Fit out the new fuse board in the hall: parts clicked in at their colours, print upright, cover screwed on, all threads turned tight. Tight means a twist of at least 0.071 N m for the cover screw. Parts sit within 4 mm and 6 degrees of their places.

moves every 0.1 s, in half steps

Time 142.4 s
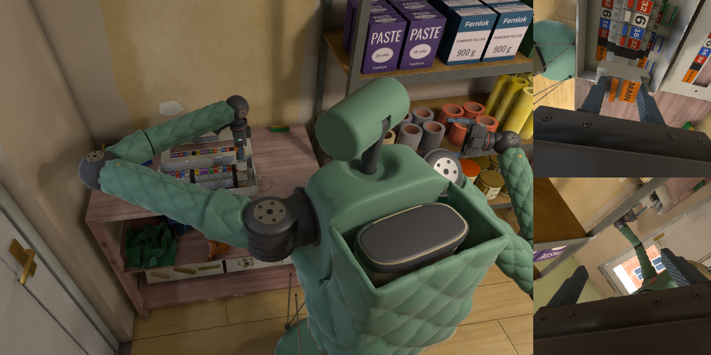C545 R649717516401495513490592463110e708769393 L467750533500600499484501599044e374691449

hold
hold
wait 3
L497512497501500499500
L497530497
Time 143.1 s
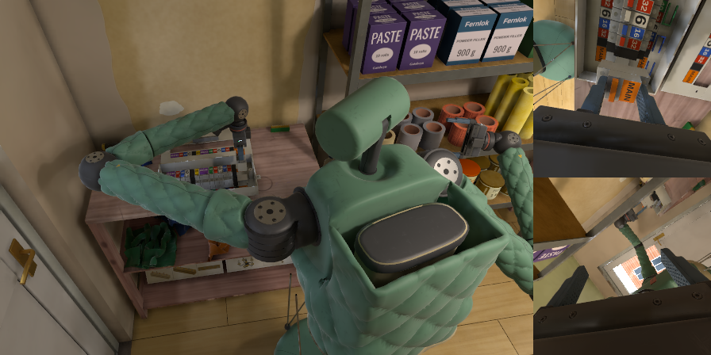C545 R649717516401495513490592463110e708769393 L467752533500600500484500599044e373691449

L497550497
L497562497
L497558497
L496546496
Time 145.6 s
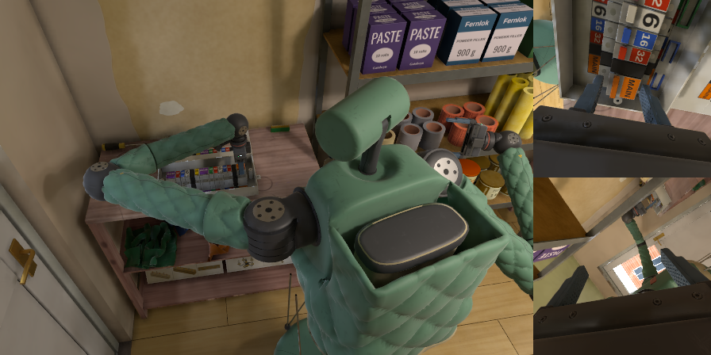C545 R649717516401495513490592463110e708769393 L466767533500600500484500599055e373700448

L463448505500498500472
L428466512500496500500
L392484519500494500500
L370498521500492500500e478492440
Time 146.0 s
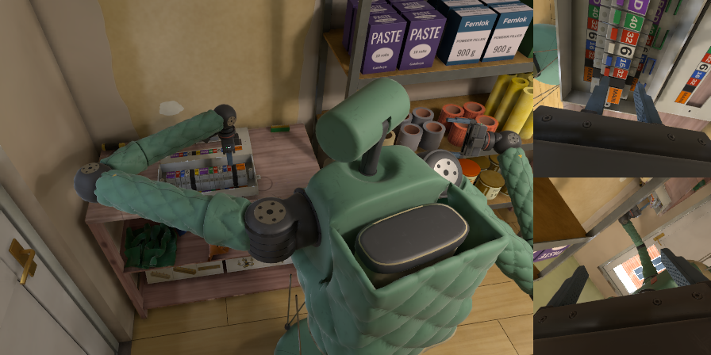C545 R649717516401495513490592463110e708770394 L452760536500600500482500598028e370696440

L363498526500492500500
L357498528500492500500
L357500526500492500500
L360498526501492501500e492498469
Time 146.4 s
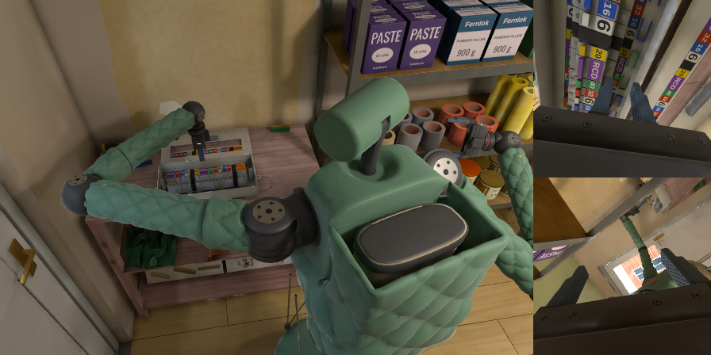C545 R649717516401495513490592463110e708769393 L423760542501600500476501597027e366695429

L358498527501492501500e493492476
L358498527501492501500e497498489
L356498527501490501500e499500496
L358494527501490501500
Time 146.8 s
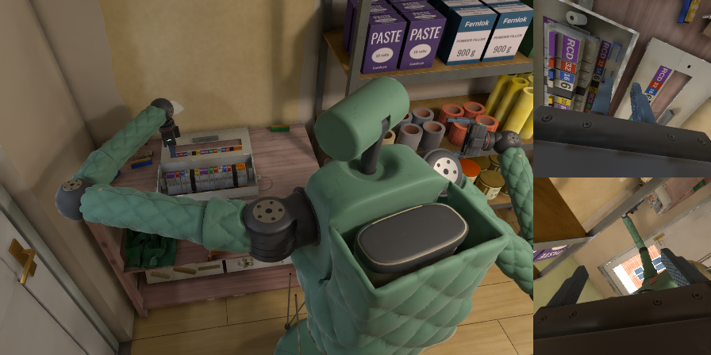C545 R649716516401495513490592463110e708769393 L392760548501600500470500595027e365694425

L363498526500492503500
L364496527500492503500
L372498527501492501500e508500534
Re503496506 L406498519
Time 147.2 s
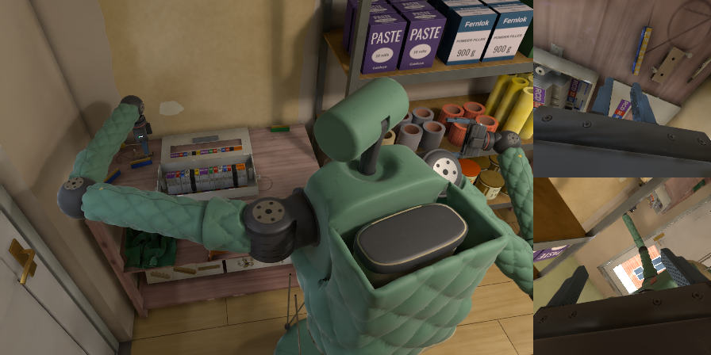C545 R649717516401495513490592463110e708769393 L364761553501600500464501593027e366695427

L440496511501496501500
L473498504
hold
hold
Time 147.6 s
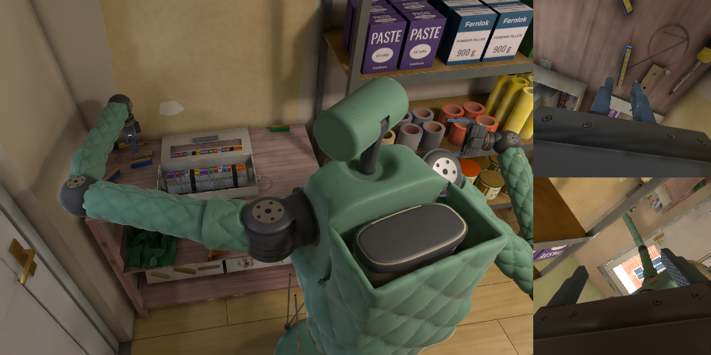C545 R649716516401495513490592463110e708769393 L355760555501600500462500593027e367695429

hold
hold
hold
L503498500
L504496501e503492511
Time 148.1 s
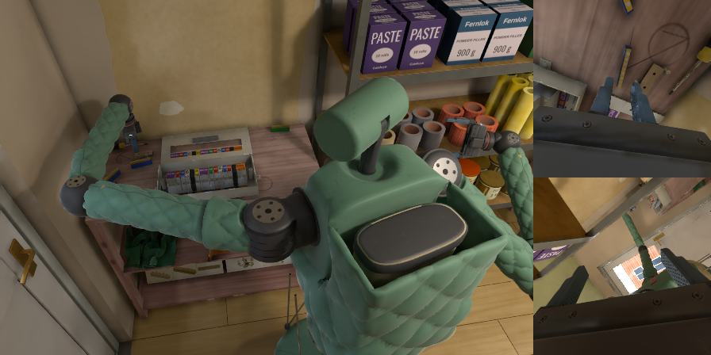C545 R649717516401495513490592463110e708769393 L356761555500600500462500593027e367695429

L504496501e503492511
Re503496506 Le503500511
hold
hold
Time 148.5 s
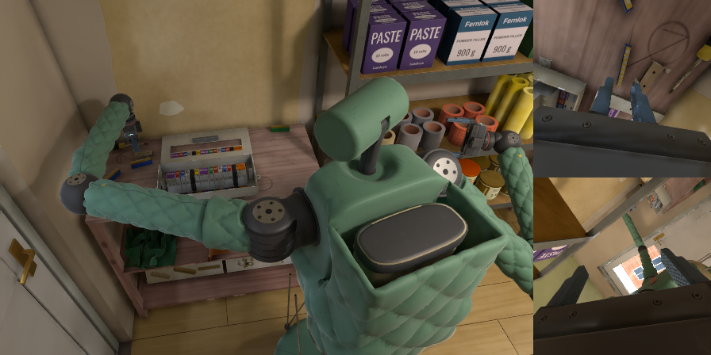C545 R649716516401495513490592463110e708769393 L356760556500600500462500593027e367694430

L500512497
L499526501499502501500
L499550501
L500566500
